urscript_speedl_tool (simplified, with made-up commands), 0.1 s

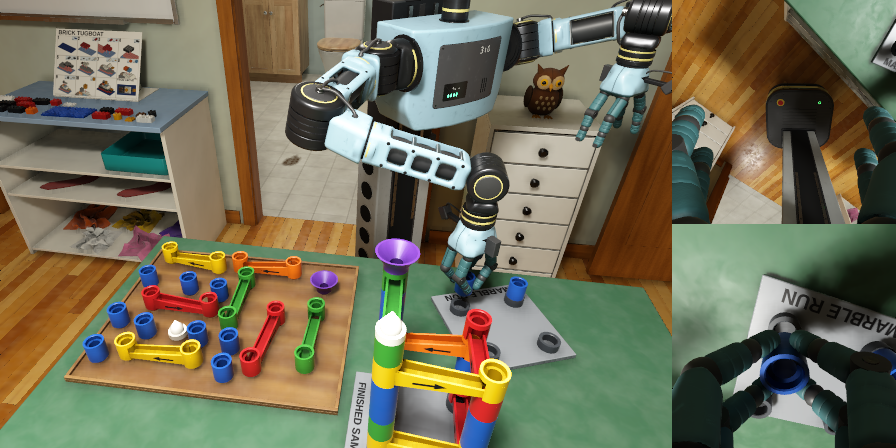R 251 572 670, 0 100 0, 86 0 51, 6, tips 19 -10 130, 19 12 130, -19 11 130, -19 -11 130. L 560 356 885, 0 100 0, -84 0 -54, 112, tips 19 66 131, 19 -66 131, -19 -66 131, -19 66 131. Base. Camera 661, 0 55 83, 100 -1 0

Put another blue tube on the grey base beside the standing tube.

right: speedl(in_tool([0.001, 0.006, 0.039, 0.00, 0.00, 0.00]), a=5)
right: rq_move(255)
right: set_thumb([0.000, 0.000, 0.000])
right: set_index([0.000, 0.000, 0.000])
right: set_middle([0.000, 0.000, 0.000])
right: set_ring([0.000, 0.000, 0.000])
left: speedl(in_tool([0.000, 0.000, 0.000, 0.00, 0.00, 0.00]), a=5)
left: rq_move(0)
left: set_thumb([0.000, 0.000, 0.000])
left: set_index([0.000, 0.000, 0.000])
left: set_middle([0.000, 0.000, 0.000])
left: set_ring([0.000, 0.000, 0.000])
set_base([0.000, 0.000, 0.00])
